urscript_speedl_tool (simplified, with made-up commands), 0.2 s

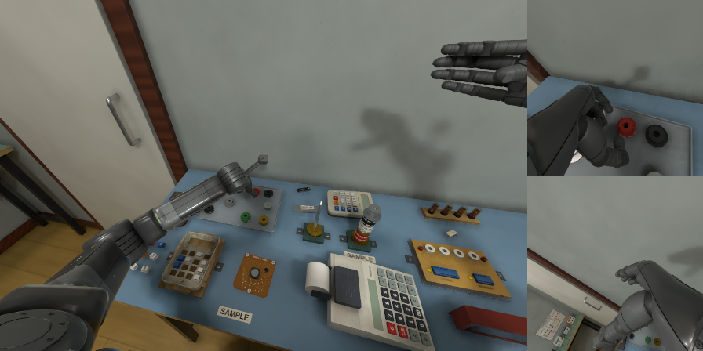R 263 62 283, -99 3 17, 17 1 99, 96, tips 15 -12 123, 21 106 124, 4 106 125, -13 107 122, -28 104 102. L -58 532 539, 35 92 18, 46 0 -89, 26, tips 16 -18 106, 16 -75 108, 6 -44 74, -10 -40 66, -21 -39 60. Camera 567, -1 65 76, 100 2 0

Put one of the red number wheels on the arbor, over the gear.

right: speedl(in_tool([0.000, 0.000, 0.000, 0.00, 0.00, 0.00]), a=5)
right: rq_move(0)
right: set_thumb([0.000, 0.000, 0.000])
right: set_index([0.000, 0.000, 0.000])
right: set_middle([0.000, 0.000, 0.000])
right: set_ring([0.000, 0.000, 0.000])
right: set_little([0.000, 0.000, 0.000])
left: speedl(in_tool([0.024, -0.005, 0.066, 0.00, 0.00, 0.00]), a=5)
left: rq_move(185)
left: set_thumb([0.000, 0.000, 0.000])
left: set_index([0.000, 0.000, 0.000])
left: set_middle([0.000, 0.000, 0.000])
left: set_ring([0.000, 0.000, 0.000])
left: set_little([0.000, 0.000, 0.000])
